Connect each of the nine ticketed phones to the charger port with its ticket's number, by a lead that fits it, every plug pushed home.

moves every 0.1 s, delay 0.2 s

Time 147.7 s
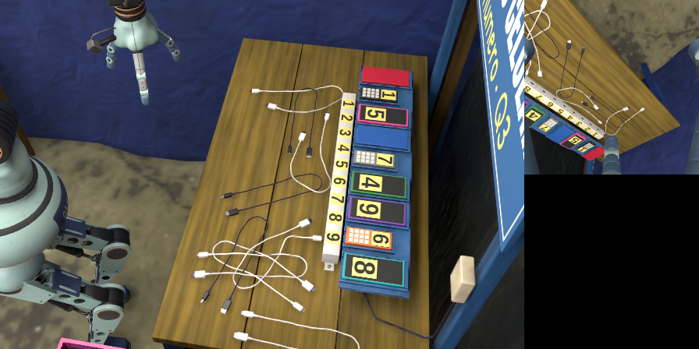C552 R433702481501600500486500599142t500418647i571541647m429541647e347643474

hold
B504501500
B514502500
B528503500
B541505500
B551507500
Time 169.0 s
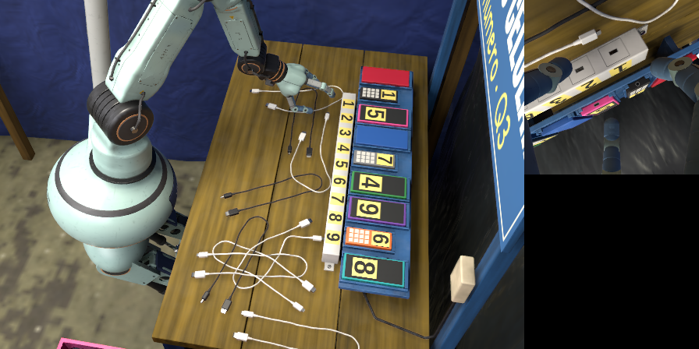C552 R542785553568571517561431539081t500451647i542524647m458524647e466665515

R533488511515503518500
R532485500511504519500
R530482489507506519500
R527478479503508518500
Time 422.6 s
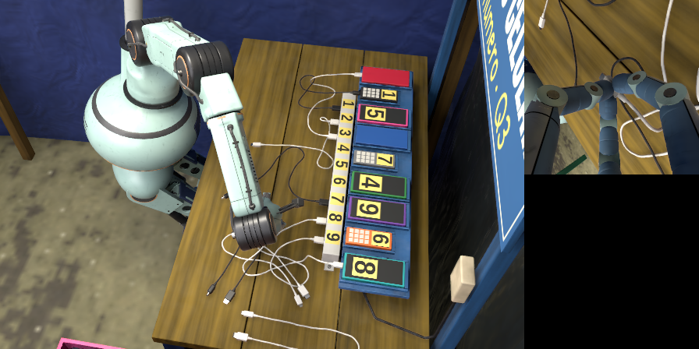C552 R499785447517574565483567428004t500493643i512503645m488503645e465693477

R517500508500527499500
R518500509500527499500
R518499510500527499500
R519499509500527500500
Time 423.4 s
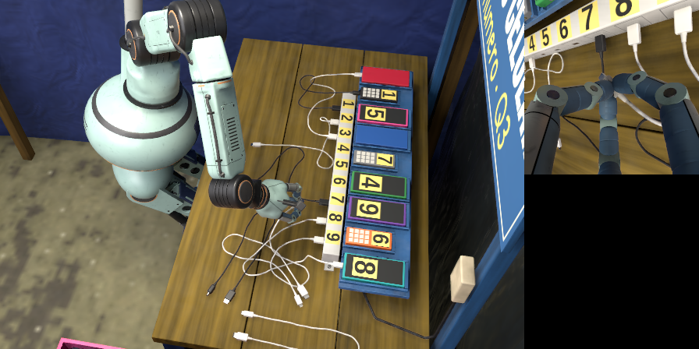C552 R518785453563572528436569467004t500494643i512503645m488503645e464675491

R526502504500527499500
R527502503500526500500
R525502501499523500500
R522503500499519499500
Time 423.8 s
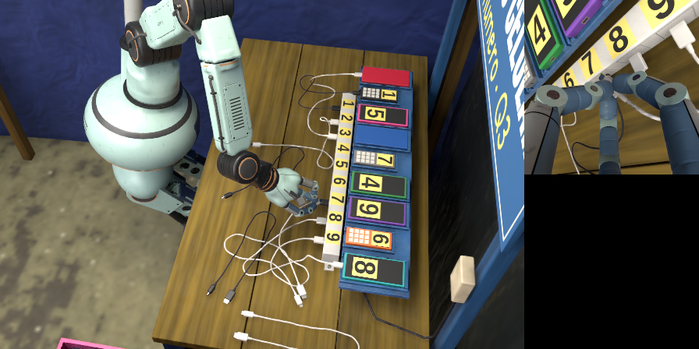C552 R529786454570572501428570495004t500494643i512503645m488503645e469670500

R519502499499513499500
R516502498500508500500
R510501498
hold
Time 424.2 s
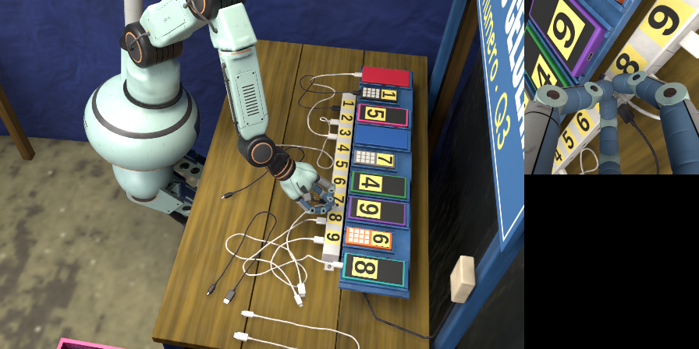C552 R538787454569571486429570510004t500494643i512503645m488503645e474670505

hold
hold
hold
hold
hold
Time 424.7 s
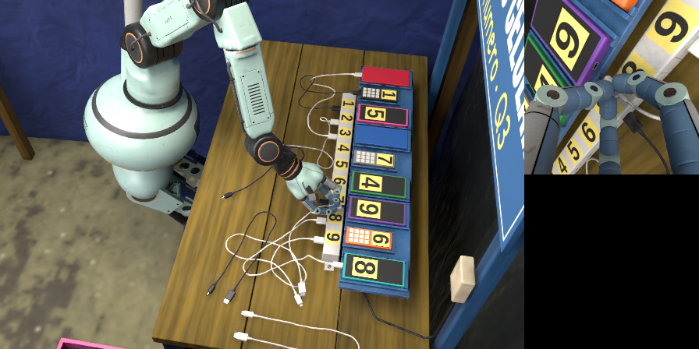C552 R539787453569571486429570511004t500494643i512503645m488503645e474670505

hold
R502499500501501502500
R503498499502502504500
R504498498502501505500
R503498498502501505500
R503498498502501504500
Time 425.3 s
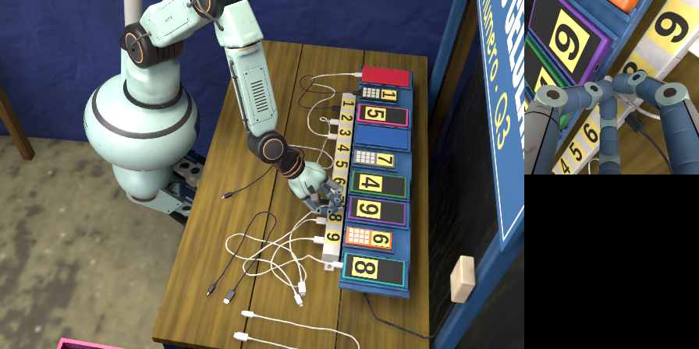C552 R540787453565575486426566513004t500494643i512503645m488503645e474670506

R503498499502501504500
hold
hold
hold
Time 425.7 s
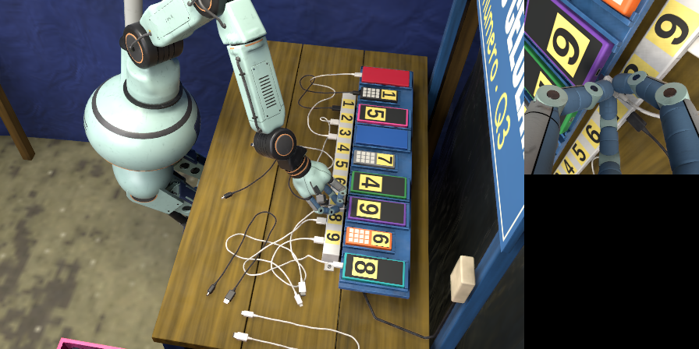C552 R540786452561579487423562516004t500494643i512503645m488503645e475670507

hold
R502499499502499502500
R503499497504499505500
R503500497503500504500
R503500499
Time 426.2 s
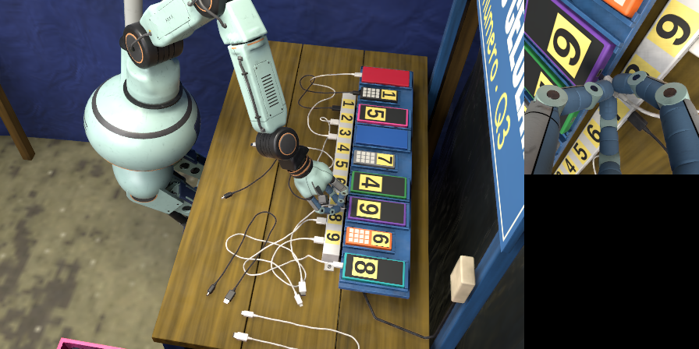C552 R541786452558581490421559517004t500494643i512503645m488503645e475670506

R504499500
R504500499
hold
hold
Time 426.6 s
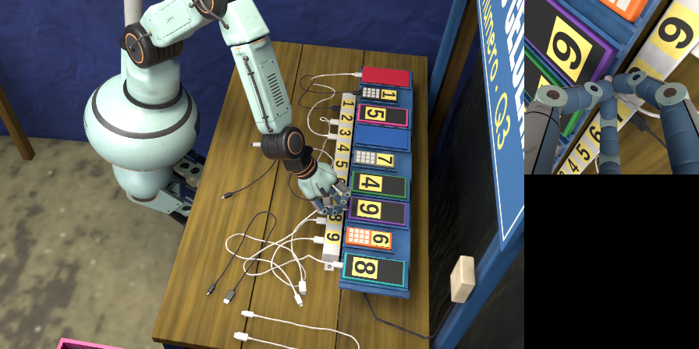C552 R542786451557582491420558518004t500494643i512503645m489503645e476671506

hold
R502500500t500501499i489498495m510497495
Rt500502499m511497495
R502500500
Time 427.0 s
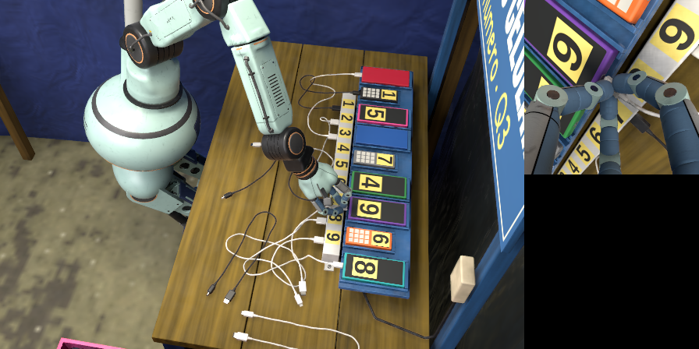C552 R543786451557582491420558518004t500494643i512503645m489503645e476671506

R503500500
hold
Rt500495502i496502499m504501499
Rt500495503i497502500m503502500
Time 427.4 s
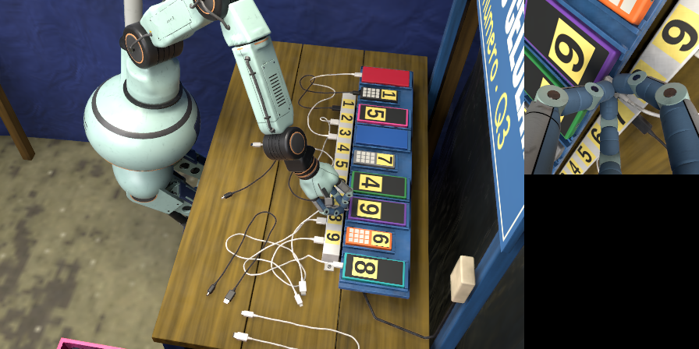C552 R543786451557582491420558518003t500494643i511503645m489503645e476671506

Rt500497502i495501499m505500499
Rt500503499i490497495m510497495
Rt500506497i488495494m512495494
Ri488496493
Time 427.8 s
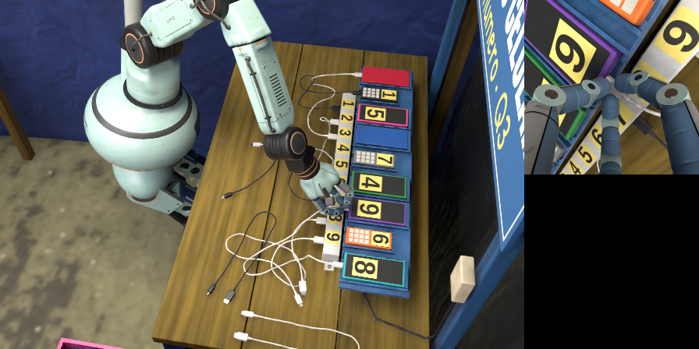C552 R543786451557582491420558518007t500491645i512504646m489505646e476671506

Ri488497494m511496494
Rt500501499
Rt500496502i495501499m504500499
Rt500495502i497502499m502501499
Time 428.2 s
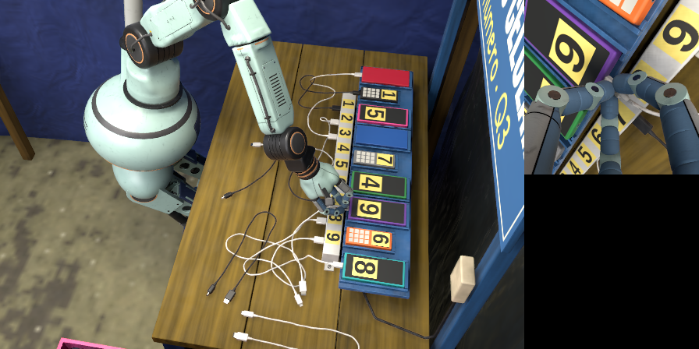C552 R543786451557582491420558518003t500494643i511503645m489504645e476671506

Rt500496502i495501499m504501499
Rt500502499i491498496m509497496
Rt500505497i488496494m512495494
Rt500505497
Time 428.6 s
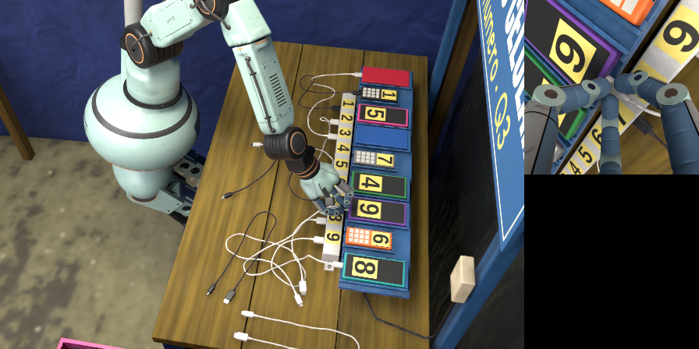C552 R543786451557582491420558518007t500490645i512504646m489505646e476671506

hold
Rt500499501i493499497m507499497
Rt500497502i494500498m505500498
hold
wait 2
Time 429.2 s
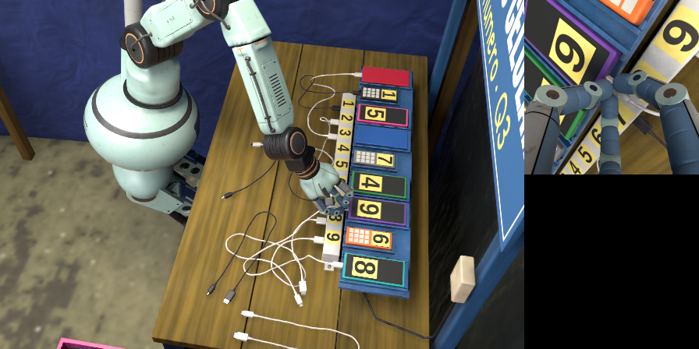C552 R543786451557582491420558518006t500491644i512504646m489504645e476671506

hold
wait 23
R502500499
R504500499
R504501500
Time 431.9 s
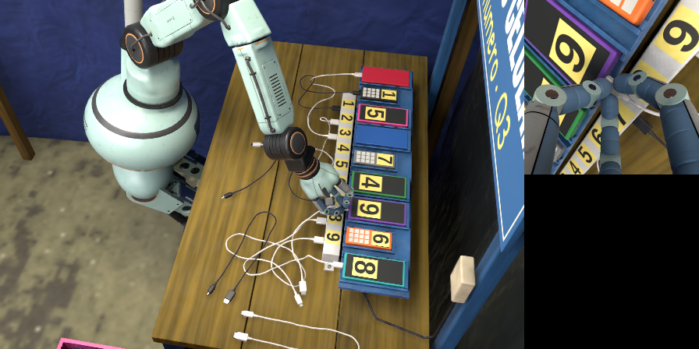C552 R544786451557582491420558518006t500491644i511504646m489504646e476671506

R505501500
hold
hold
Rt500501499i493497496m507496496
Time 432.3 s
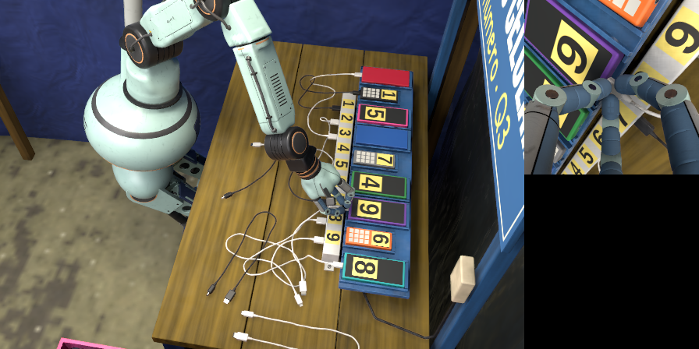C552 R544786451557582491420558518007t500491644i511506646m489506646e476671506

Ri493496496
Rt500502499i492496496m508496496
Rt500501500
hold
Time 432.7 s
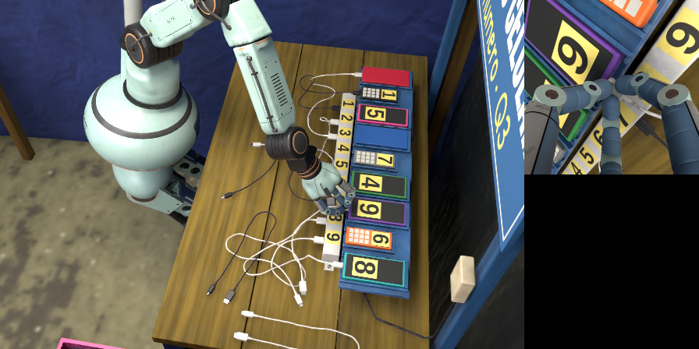C552 R544786451557582491420558518006t500492644i511506645m489506645e476671506

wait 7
R502501500t500499500i494497497m506497497
R500500501t500494501i498500499m501500499
Rt500490503i503503501m497503501
R501500500t500490502i505504501m495504501
R500499500t500493502i505504501m495504502
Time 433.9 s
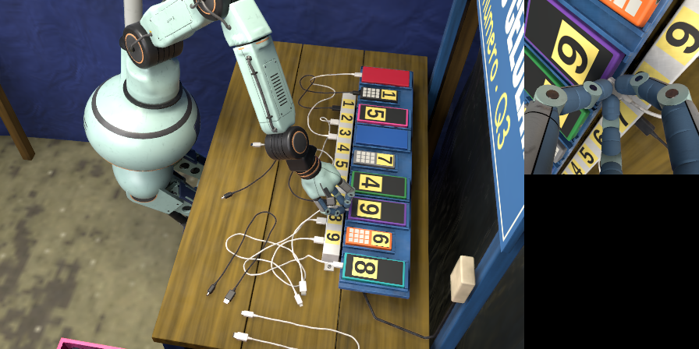C552 R544786451557582491420558518009t500489644i512506646m488506645e476671507

R499498500i504503501m496503501
R498495501i502501500m498501500
R497492501t500496500i503502500m497502500
R493488500500502500500
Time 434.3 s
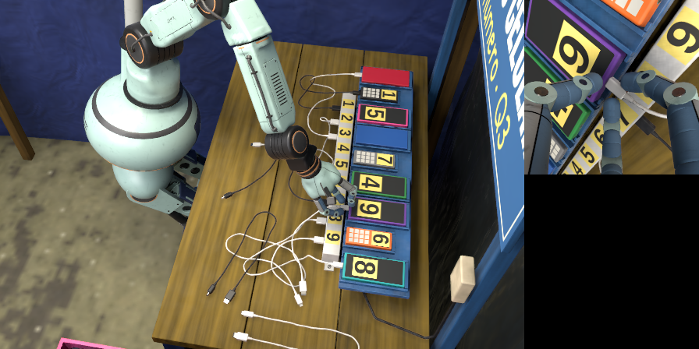C552 R544785451557582491420558518023t500481647i517510647m483510647e476670507

R488485498499505500500i502501500
R481485495499510501500
R477489492500516501500
R473495487500520502500
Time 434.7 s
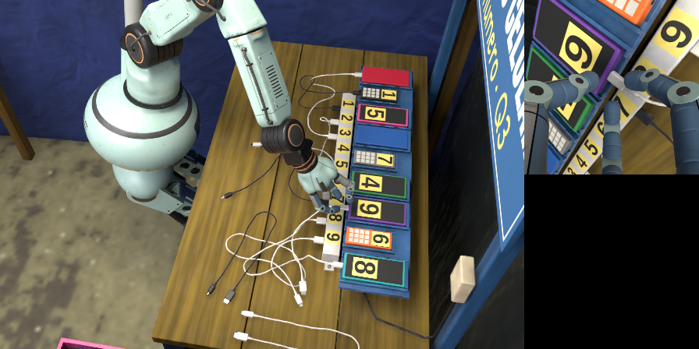C552 R540779451557581487421558522029t500477647i519511647m481512647e472665511

R472501484500522502500
R474504484500522502500
R476505485500522502500
R480505486500520502500
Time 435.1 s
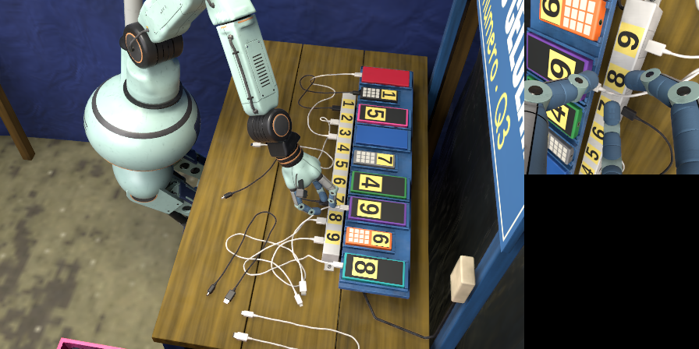C552 R527778444547583469432556548029t500477647i520511647m481512647e468662513

R481505487500519502500
R482505488499518502500
R482505489499518501500
R483505489499518501500
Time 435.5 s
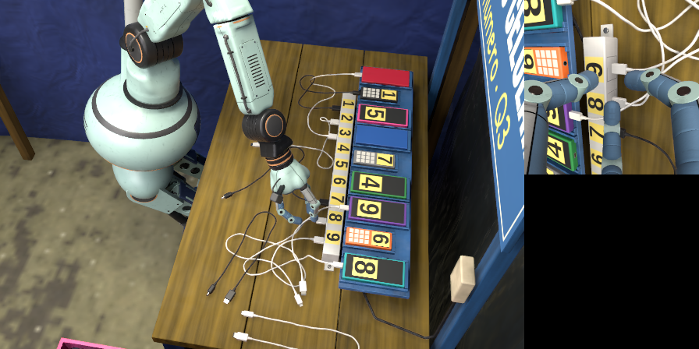C552 R518780438535584457448555565029t500477647i520511647m481512647e468662514

R483504488499518501500
R483504488498518501500
R483505489497518501500
R483505488497518501500
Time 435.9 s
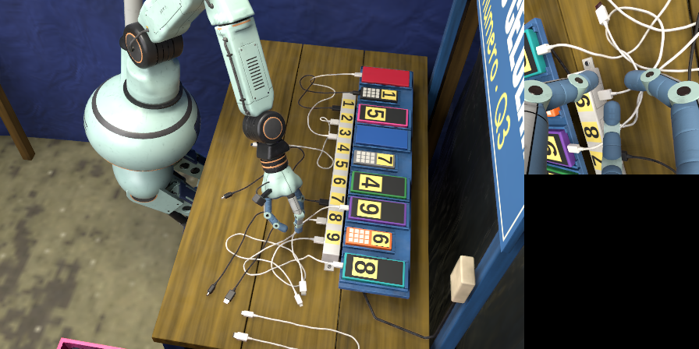C552 R510782433523583450464555575029t500477647i520511647m481512647e469663513

R483504487497518500500
R481505487497519500500
R479505486496521501500
R477506484495522501500
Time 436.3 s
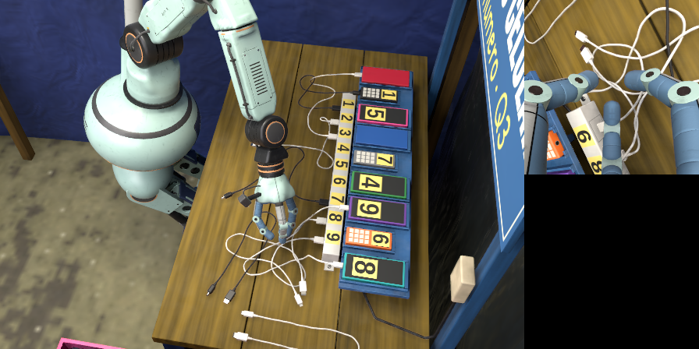C552 R501784427505581441489559580029t500477647i520511647m481512647e471665510

R476507482495523500500
R474508480494525500500
R473509480493525501500
R475512480494522501500
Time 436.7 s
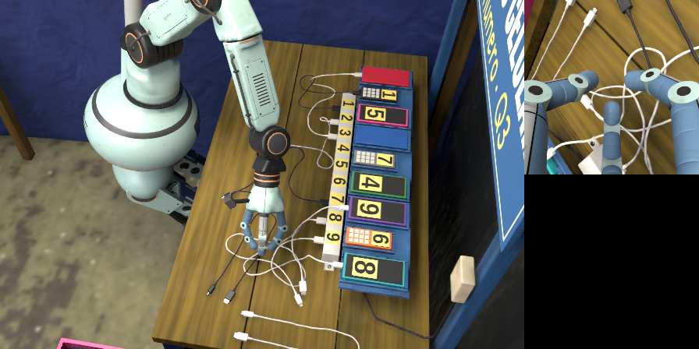C552 R491786420487577438513564576029t500477647i520511647m481512647e474670505

R479514481495518501500
R486514484496512501500
R491513488497507500500
R495508494499504500500
